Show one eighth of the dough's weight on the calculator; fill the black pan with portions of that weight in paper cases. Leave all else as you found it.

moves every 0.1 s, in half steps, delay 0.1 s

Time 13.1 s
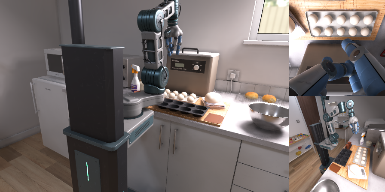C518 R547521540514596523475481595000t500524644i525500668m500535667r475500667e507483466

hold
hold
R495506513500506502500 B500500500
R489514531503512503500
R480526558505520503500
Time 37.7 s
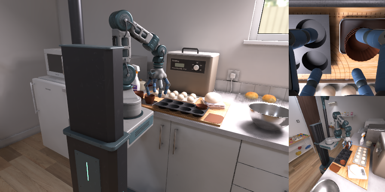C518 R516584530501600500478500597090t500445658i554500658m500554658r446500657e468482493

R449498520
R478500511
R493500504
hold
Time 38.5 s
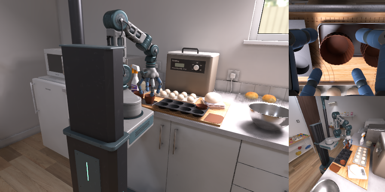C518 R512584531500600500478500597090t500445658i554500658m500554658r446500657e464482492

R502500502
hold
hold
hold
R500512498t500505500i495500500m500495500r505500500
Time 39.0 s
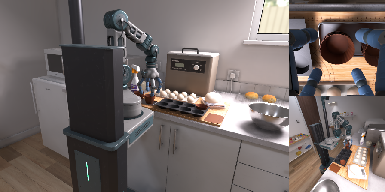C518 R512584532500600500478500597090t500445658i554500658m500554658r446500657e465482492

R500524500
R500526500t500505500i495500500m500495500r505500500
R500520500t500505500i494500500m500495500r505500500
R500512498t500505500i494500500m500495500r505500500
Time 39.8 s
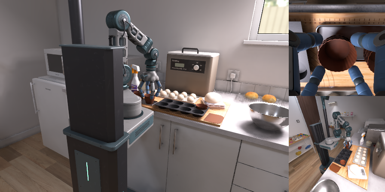C518 R512590532500600500478500597066t500458658i542500658m500543658r457500658e467482494

Rt500501499i498500499m500498499r501500499
Rt500502499i497500499m500497499r503500499
R500496502
R500480500
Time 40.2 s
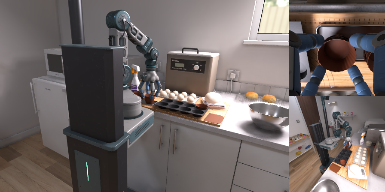C518 R512590532500600500478500597064t500459657i541500658m500542658r457500657e467482494

R502464500r502500500e477500491
R510458492
R523462483
R552478466
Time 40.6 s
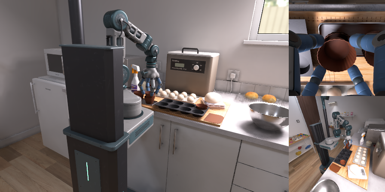C518 R513583531500600500478500597064t500459657i541500658m500542658r457500658e463482492

R577492450
R592500436
R599500431
R601500430
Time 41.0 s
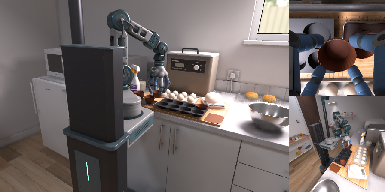C518 R529581520500600500478500597064t500459657i541500658m500542658r457500658e472482495

R601500430
R601500430
R601500430
R599500431
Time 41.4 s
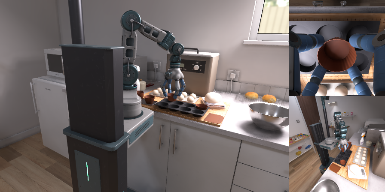C518 R550581505499600500478500597064t500459657i541500658m500542658r457500658e490482497

R599500431
R597502431
R590504437
R569510452
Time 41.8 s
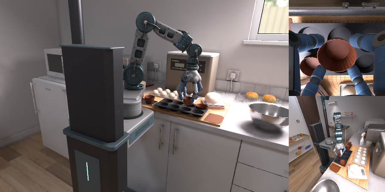C518 R571581491499600500478500597064t500459657i541500658m500542658r457500658e509484494

R544514470
R520510487
R507502496
R500500500
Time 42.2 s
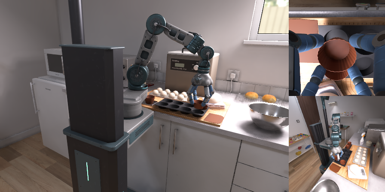C518 R579583486499600500478500597064t500459657i541500658m500542658r457500658e515486492

hold
hold
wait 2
R498500500
hold
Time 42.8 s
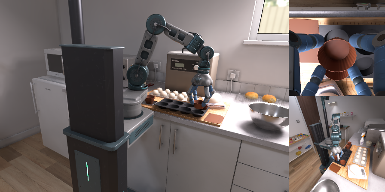C518 R579583486500600500478500597064t500459657i541500658m500542658r457500658e515486492

hold
hold
R500510500
R500522500
R500530500
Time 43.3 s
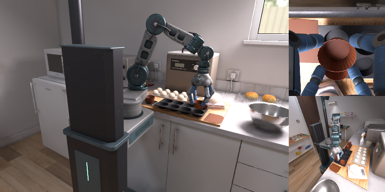C518 R579584486500600500478500597064t500459657i541500658m500542658r457500658e516486492

R500534500
R498532500
R500526500
R500518500
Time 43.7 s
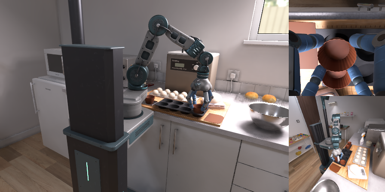C518 R579591486500600500478500597064t500459657i541500658m500542658r457500658e519487492

R500512500
hold
hold
hold
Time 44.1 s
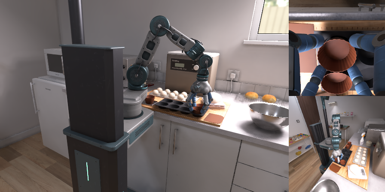C518 R579593486500600500478500597064t500459657i541500658m500542658r457500658e519487492

R500496500t500501500i498500500m500498500r501500500
R500492500t500501500i499500500m500501500r499500500
R498478500t500498500i502500500m500502500r498500500
R493466504t500496500i505500500m500504500r496500500
R471470519t500489500i512500500m500510500r490500500
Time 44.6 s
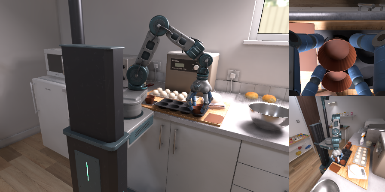C518 R579590486500600500478500597067t500457658i543500658m500544658r456500658e517486492

R449482536t500489500i512500500m500511500r490500500
R420492557m500508500
R403496569
R392500575i501500500
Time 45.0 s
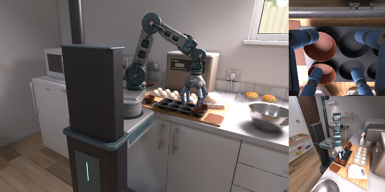C518 R566587494500600500478500597088t500446658i554500658m500554658r446500658e502483496

R391500573
R391500573
R392500575
R390500576
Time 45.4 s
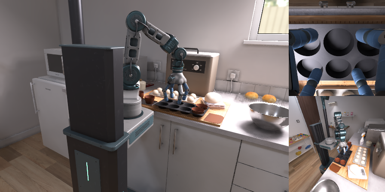C518 R544586510501600500478501598089t500446658i555500658m500554658r446500658e482482497

R392500575
R395500573
R403500569
R422500554
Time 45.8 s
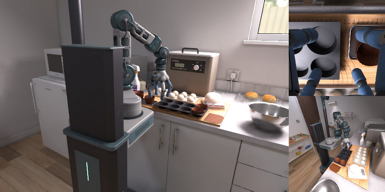C518 R521586525501600499478501598089t500446658i555500658m500554658r446500658e468482494

R447500537
R475500518
R493500506
hold
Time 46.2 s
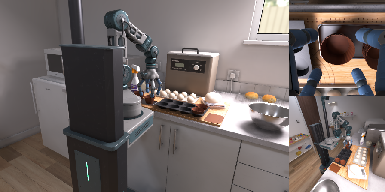C518 R511587532500600500478501597089t500446658i555500658m500555658r446500658e465482492

hold
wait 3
R502500500
hold
hold
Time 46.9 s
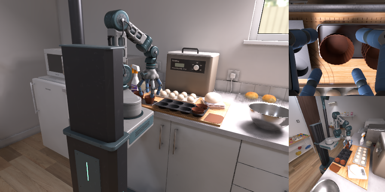C518 R512587532500600500478500597089t500446658i555500658m500555658r446500658e466482493

hold
R500512500t500505500i495500500m500495500r505500500
R500524500e506500517
R502526500t500505500i494500500m500494500r505500500
R500520498t500505500i494500500m500494500r505500500
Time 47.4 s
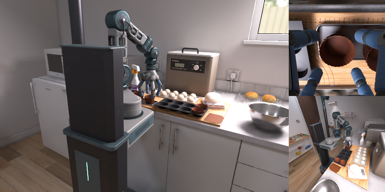C518 R512590532500600500478500597082t500450658i551500658m500551658r449500658e467482495

Rt500505500i494500500m500494500r505500500
R500504500t500505500i494500500m500494500r505500500
Rt500505500i493500500m500494500r506500500
Rt500506500i493500500m500494500r506500500
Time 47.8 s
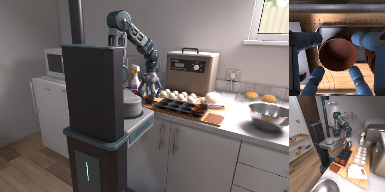C518 R512592531500600500478500597069t500456658i544500658m500544658r455500658e468482496

Rt500506500i493500500m500494500r506500500
Rt500502499i497500499m500497499r502500499
Ri496500498m500496498r503500499
R500498500
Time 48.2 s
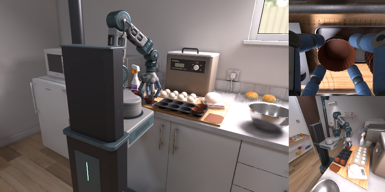C518 R512592531500600500478500597064t500458658i541500658m500542658r458500658e468482496

R500482500m500496499
R502466500
R512456497
R525458492
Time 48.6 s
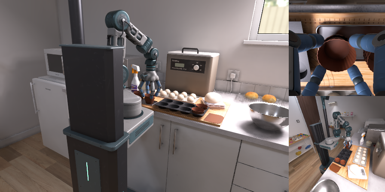C518 R512587531500600500478500597064t500458657i541500658m500542658r458500658e465482493

R551474482
R578490472
R599500466
R609502463
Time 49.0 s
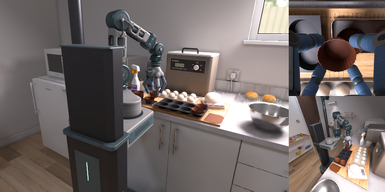C518 R524582527500600500478500597064t500458657i541500658m500542658r458500658e472482496

R610502461
R610502461
R612500461
R611500463
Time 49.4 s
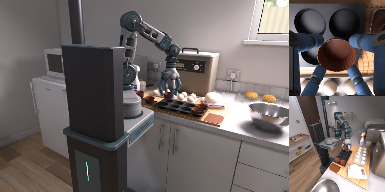C518 R547583519499600500478500597064t500458657i541500658m500542658r458500658e490483500

R607502464
R599502466
R576500473
R551500482
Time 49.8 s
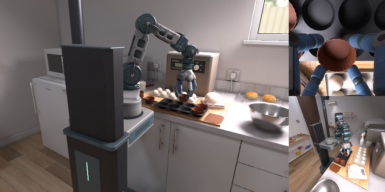C518 R569583512499600500478500597064t500458657i541500658m500542658r458500658e507486500

R525500492
hold
R500500500
hold
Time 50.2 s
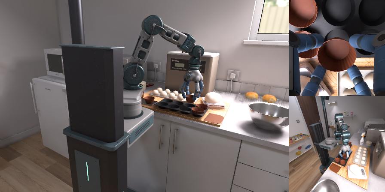C518 R573583511500600500478500597064t500458657i541500658m500542658r458500658e510486500

hold
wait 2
R498500500
hold
hold
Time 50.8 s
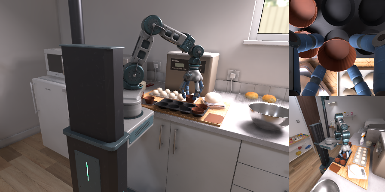C518 R573583511500600500478500597064t500458657i541500658m500542658r458500658e509486500

hold
R500510500
R498522500
R498532500
R500534500
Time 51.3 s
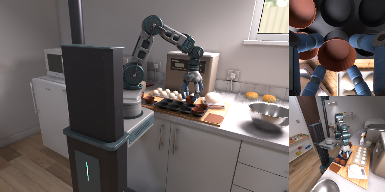C518 R573586511500600500478500597064t500458657i541500658m500542658r458500658e511487500

R500532500
R500526500
R500516500
R500510500
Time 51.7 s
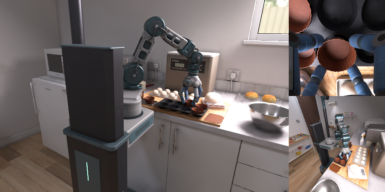C518 R573592511500600500478500597064t500458657i541500658m500542658r458500658e513488501

hold
R500502500
hold
hold
R500496500t500501500i498500500m500498500r502500500
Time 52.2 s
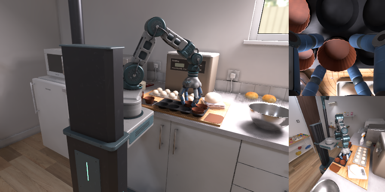C518 R573593511500600500478500597064t500458657i541500658m500542658r458500658e514488501

R500492500t500501500i499500500m500501500r499500500
R498482500t500498500i502500500m500502500r498500500
R493472504t500495500i504500500m500504500r496500500
R472476510t500489500i512500500m500510500r490500500
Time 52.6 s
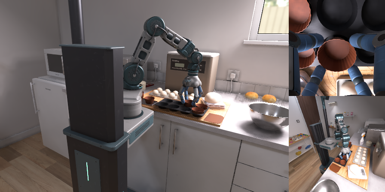C518 R572590511500600500478500597069t500456657i543500658m500544658r456500658e511487500

R445488519t500490500i512500500m500511500r490500500
R412498530t500493500
R391500537
R382500541
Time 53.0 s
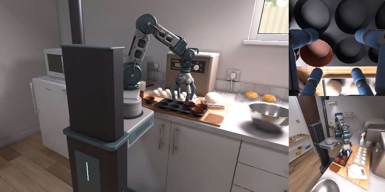C518 R556588517500600500478500597089t500446657i554500658m500554658r446500658e497484501

R378502542
R378502542
R380500541
R384500540
